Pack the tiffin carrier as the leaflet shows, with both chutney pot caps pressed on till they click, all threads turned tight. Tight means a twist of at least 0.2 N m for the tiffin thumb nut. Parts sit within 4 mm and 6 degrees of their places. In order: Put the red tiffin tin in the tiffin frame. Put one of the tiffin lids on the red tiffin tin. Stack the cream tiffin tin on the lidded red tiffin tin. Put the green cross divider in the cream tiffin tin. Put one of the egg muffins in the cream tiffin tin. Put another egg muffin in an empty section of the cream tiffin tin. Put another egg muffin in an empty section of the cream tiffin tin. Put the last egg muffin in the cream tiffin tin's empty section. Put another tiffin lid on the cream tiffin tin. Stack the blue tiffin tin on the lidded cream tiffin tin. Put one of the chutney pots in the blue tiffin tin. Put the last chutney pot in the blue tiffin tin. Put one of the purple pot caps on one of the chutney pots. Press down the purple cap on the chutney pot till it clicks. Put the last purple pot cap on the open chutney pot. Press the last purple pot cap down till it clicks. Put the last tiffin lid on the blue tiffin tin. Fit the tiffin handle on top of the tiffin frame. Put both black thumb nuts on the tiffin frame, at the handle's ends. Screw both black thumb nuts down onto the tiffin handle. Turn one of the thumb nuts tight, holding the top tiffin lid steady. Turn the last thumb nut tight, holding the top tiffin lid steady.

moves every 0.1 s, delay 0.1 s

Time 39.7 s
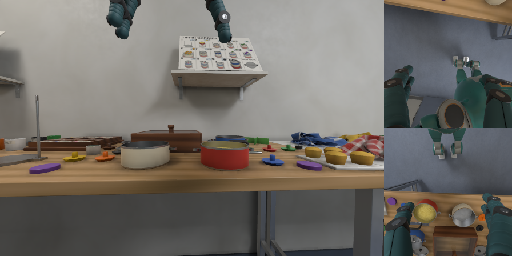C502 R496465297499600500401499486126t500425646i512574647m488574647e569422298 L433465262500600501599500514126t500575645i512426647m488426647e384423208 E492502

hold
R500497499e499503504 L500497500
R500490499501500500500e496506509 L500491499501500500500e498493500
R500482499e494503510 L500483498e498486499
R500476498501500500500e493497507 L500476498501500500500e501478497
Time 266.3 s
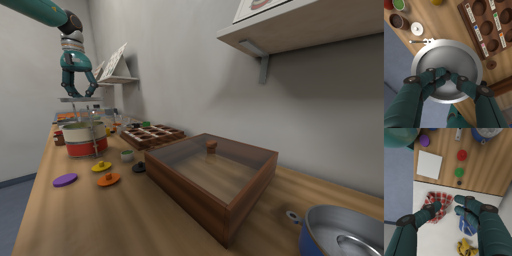C514 R587486206500600500553500585024t500479645i512520646m488520647e597448135 L400501375502600500599499517008t500513645i512488646m488488647e389440301 E546514

L493501502
hold
hold
hold
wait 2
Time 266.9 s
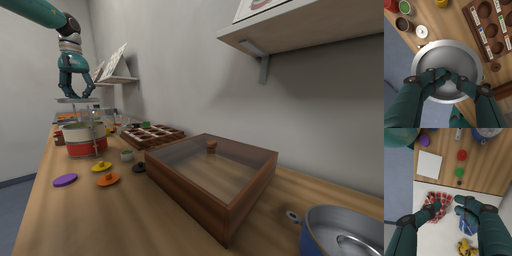C514 R587486206500600500553500585024t500479645i512520646m488520647e597448135 L397502376500600500599500517008t500513645i512488646m488488647e389441302 E546514

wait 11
L500503500499499500500
L499507499
L499513499500500501500
L499518499502500502500
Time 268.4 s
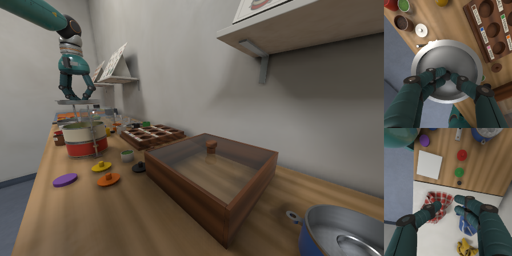C514 R587486206500600500553500585024t500479645i512520646m488520647e597448135 L397504375500600499598500518008t500513645i512488646m488488647e389441302 E546514

L500525500503500503500e497503498
L500529500503500503500
L501528500503500502500
L499523500502500502500
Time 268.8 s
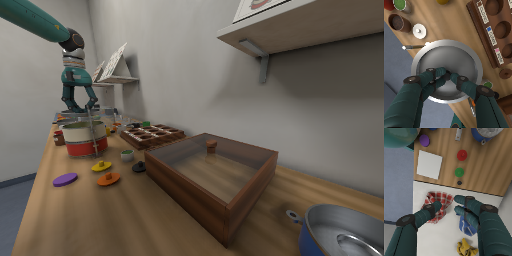C514 R587486206500600500553500585024t500479645i512520646m488520647e597448135 L397515375496600503598504518008t500513645i512488646m488488647e388442302 E546514

L500516500502500502500
L500511500
L500508500
L500507500
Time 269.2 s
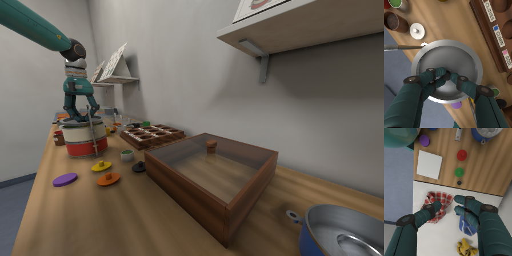C514 R587486206500600500553500585024t500479645i512520646m488520647e597448135 L397522375494600505598505518008t500513645i512488646m488488647e389442302 E546514

L501504498
L502502496
L502503498499500499500
L500505500497500497500
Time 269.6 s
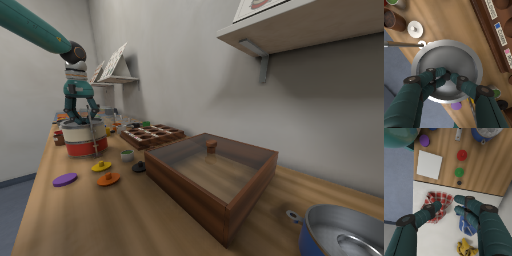C514 R587486206500600500553500585024t500479645i512520646m488520647e597448135 L398524374494600505598505518008t500513645i512488646m488488647e389442302 E546514

L499506501496500496500
L499506502496500497500
L500504501497500498500
L500502500
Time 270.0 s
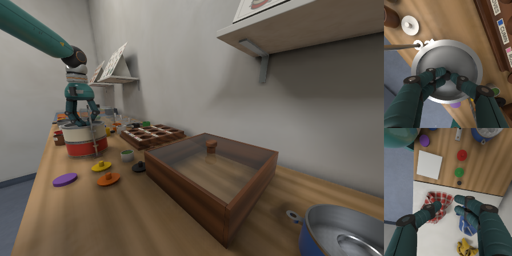C514 R587486206500600500553500585024t500479645i512520646m488520647e597448135 L398527375499600499598501518008t500513645i512488646m488488647e390444305 E546514

L500502500t500493498m500508497
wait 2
Lt500497498i500503499m500504498
Lt500500499i500501500m500501500
Lt500502500i500499500m500499500
Lt500503500i500497500m500497500
L500502500t500504500i500496500m500495500
Lt500506500i500494500m500493500
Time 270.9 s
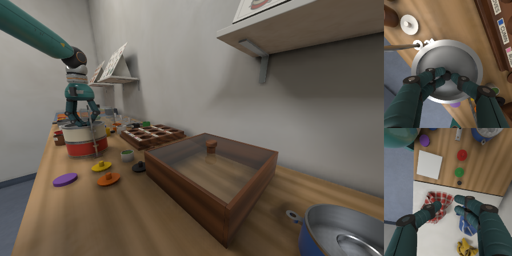C514 R587486206500600500553500585024t500479645i512520646m488520647e597448135 L397527375499600499598501518011t500514645i512487646m488487647e390445305 E546514

Lt500506501i500494500m500493500
Lt500506501i500494500m500494500
Lt500505502i500495501
Lt500505502i500499501m500499500
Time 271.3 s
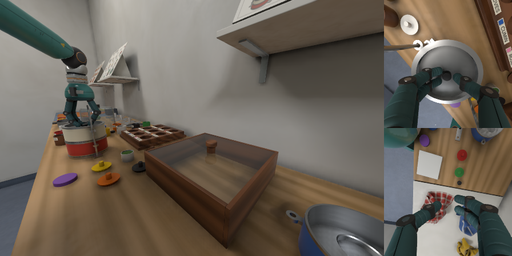C514 R587486206500600500553500585024t500479645i512520646m488520647e597448135 L397527375499600499598501518021t500518644i512481646m488480646e390445305 E546514

Lt500502501m500501500
Lt500497499i500503499m500504499
Lt500493498i500506498m500507498
L500499500t500500501i500500501m500500501
L500493500t500527507i500473505m500472505
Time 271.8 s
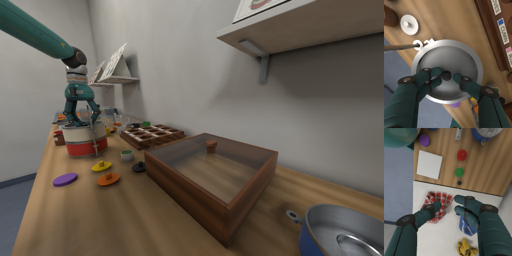C514 R587486206500600500553500585024t500479645i512520646m488520647e597448135 L397527375499600499598501518018t500517644i512482646m488482646e390445305 E546514

L500485500t500558501i500447500m500446500
L500477500t500561493i500450496m500450496
L500469500500500499500i500459490m500460490
L501463500t500520491m500478492
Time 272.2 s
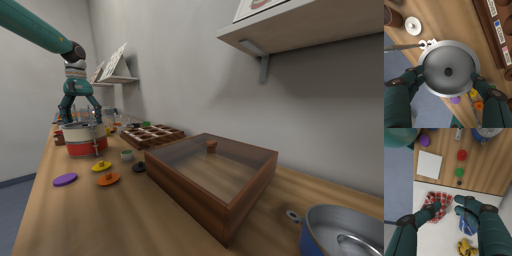C514 R587486206500600500553500585024t500479645i512520646m488520647e597448135 L397521375499600499598501518109t500565648i512438649m488439648e389444304 E546514

L500463500t500506497
L500468500t500502499
L500476500501500500500
L500484500t500501499m500499500
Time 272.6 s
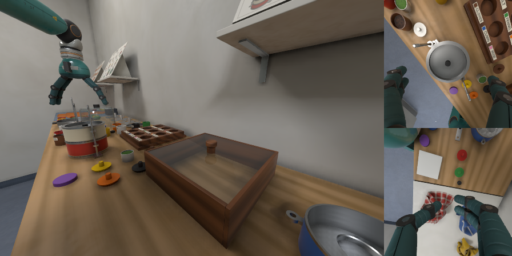C514 R587486206500600500553500585024t500479645i512520646m488520647e597448135 L397505375500600499598500518126t500584640i512417641m488417641e389441302 E546514

L500491500
hold
L500500500
hold
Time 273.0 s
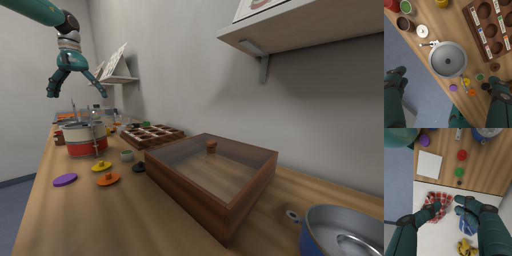C514 R587486206500600500553500585024t500479645i512520646m488520647e597448135 L397501375500600500598500518126t500585639i512416641m488416641e389441301 E546514

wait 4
L505500497500500499500
L512501492
L521502487500501499500e494497491
L530503482500501499500
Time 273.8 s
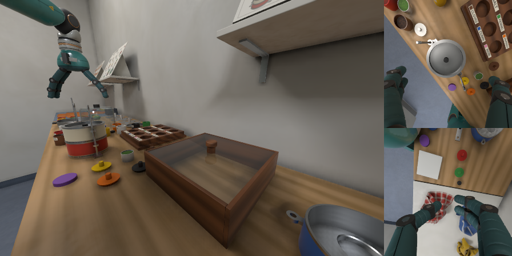C514 R587486206500600500553500585024t500479645i512520646m488520647e597448135 L400501373501600500598499518126t500585639i512416641m488416641e388440300 E546514

L537504478501501498500
L542505474500501498500
L545504473500501498500
L546505473500502498500
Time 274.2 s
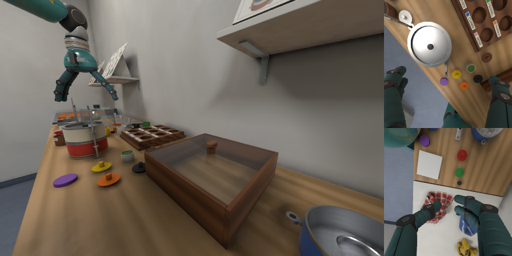C514 R587487206500600500553500585024t500479645i512520646m488520647e597449135 L415503364503600501599497516126t500585639i512416641m488416641e386438295 E546514

L545505473501502497500
L545505473501501497500
L546505472500501497500e501504505
L546506472500502498500
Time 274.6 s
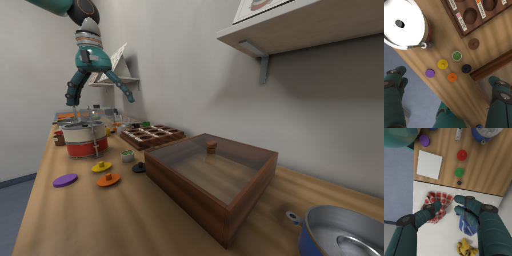C514 R587487206500600500553500585024t500479645i512520646m488520647e597449135 L436505352506600502599494514126t500585639i512416641m488416641e386436293 E546514

L545505473500502498500
L545505473500501497500
L546505473501501497500
L546506473501501498500
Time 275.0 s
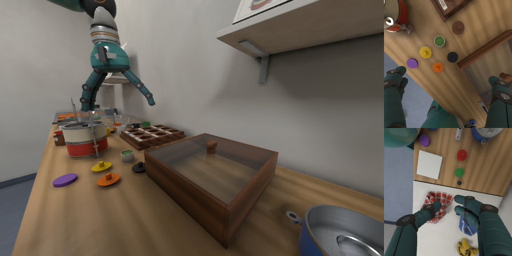C514 R587486206500600500553500585024t500479645i512520646m488520647e597448135 L456507339509600502599491512126t500585639i512416641m488416641e388439298 E546514

L546506473500501498500
L546506472500502497500
L546506472
L546506472501501498500
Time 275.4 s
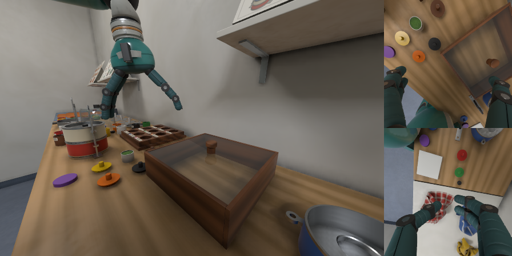C514 R587486206500600500553500585024t500479645i512520646m488520647e597448135 L476510327512599503599488509126t500585639i512416641m488416641e396447312 E546514

L546506473501501498500e544531538
L546506473501501498500e551526533
L546507472501501498500
L546508472500502498500
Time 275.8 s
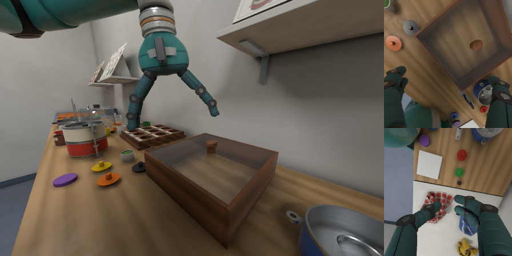C514 R587486206500600500553500585024t500479645i512520646m488520647e597448135 L496512314515599504599485507126t500585639i512416641m488416641e415460329 E546514

L546509472500502498500
L546509472501501497500
L545510472501501497500
L545511473501501497500
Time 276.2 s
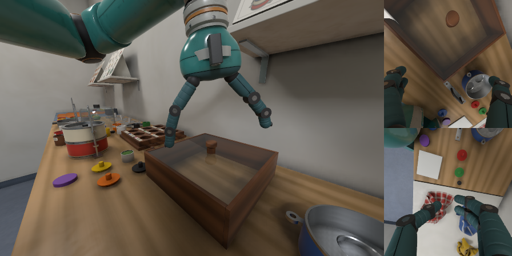C514 R587486206500600500553500585024t500479645i512520646m488520647e597448135 L516516302518598504598482505126t500585639i512416641m488416641e442470337 E546514

L545512473501502497500
L544513473501502497500
L543514474501501497500
L542515475501501497500
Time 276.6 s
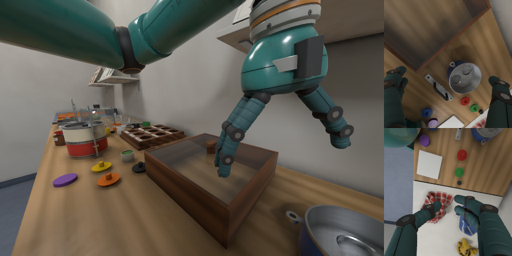C514 R587486206500600500553500585024t500479645i512520646m488520647e597448135 L536521290521598505598479502126t500585639i512416641m488416641e467477334 E546514

L537514478501501497500
L530511482500501497500
L521508487500501497500
L513505492
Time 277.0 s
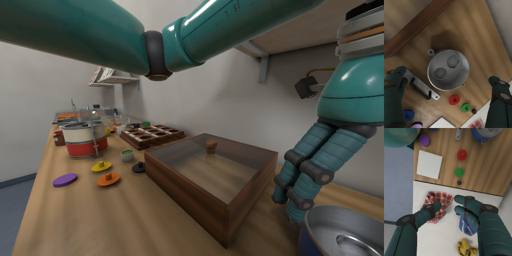C514 R587486206500600500553500585024t500479645i512520646m488520647e597448135 L552527280525597505597475501126t500585639i512416641m488416641e483481328 E546514

L506502497
L501501499
hold
hold
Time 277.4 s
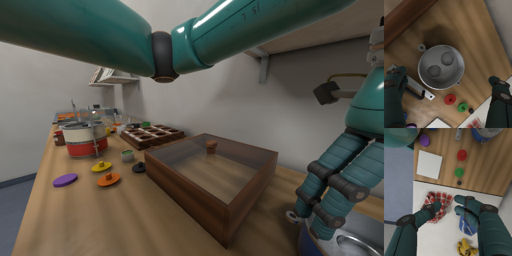C514 R587486206500600500553500585024t500479645i512520646m488520647e597448135 L556528278526596506596474500126t500585639i512416641m488416641e487482326 E546514

hold
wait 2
L501504499500501502500
L503510498499501504500
L504517497499500506500
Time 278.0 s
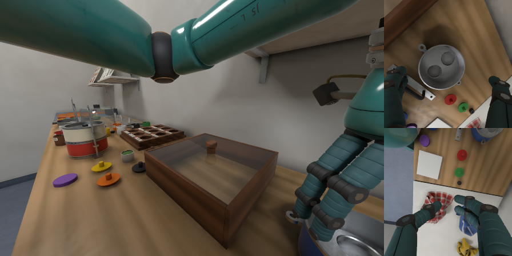C514 R587486206500600500553500585024t500479645i512520646m488520647e597448135 L556529278525597505597475500126t500585639i512416641m488416641e487482325 E546514

L503521498498500508500
L502523499498500510500
L501523500498500511500
L500519500498500509500
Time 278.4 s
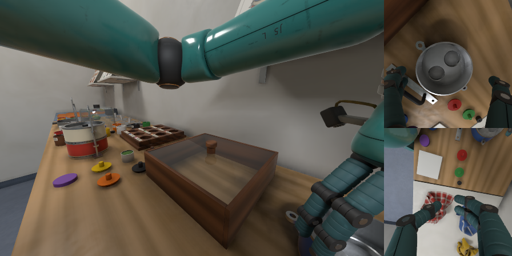C514 R587486206500600500553500585024t500479645i512520646m488520647e597448135 L557538277514599503599486500126t500585639i512416641m488416641e491486322 E546514

L500514500498500507500
L501508500499501505500
L501505500500500504500
L500502500500500502500
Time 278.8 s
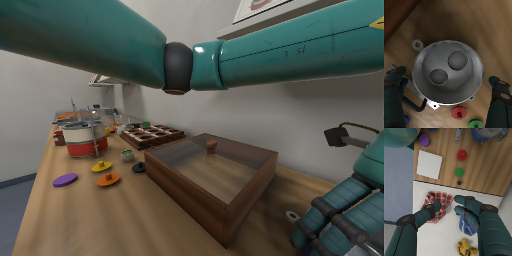C514 R587486206500600500553500585024t500479645i512520646m488520647e597448135 L557544277502600500600498500126t500585639i512416641m488416641e495489319 E546514

L500501500
hold
hold
Lt500496503i500505503m500504503
Lt500495503i500506503m500505503
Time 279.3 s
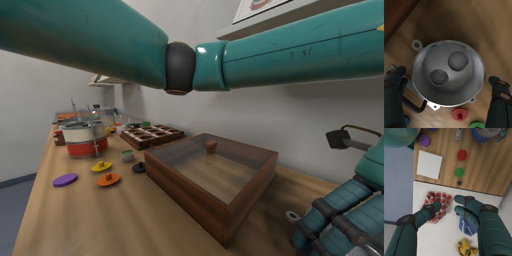C514 R587486206500600500553500585024t500479645i512520646m488520647e597448135 L557545277500600500600500500126t500585639i512416641m488416641e495489319 E546514

Lt500495503i500506503m500506503
Lt500495503i500505503m500506504
Lm500505503
Lt500497502i500504502m500505502
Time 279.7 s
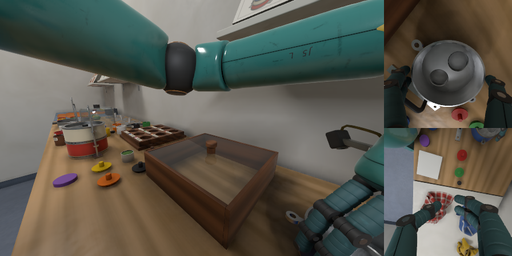C514 R587486206500600500553500585024t500479645i512520646m488520647e597448135 L557545277500600500600500500126t500580643i512422644m488422644e495489319 E546514

Lt500497502i500505501m500507501
Lt500496501i500505501
Lt500495501i500506500
Li500505500m500499500
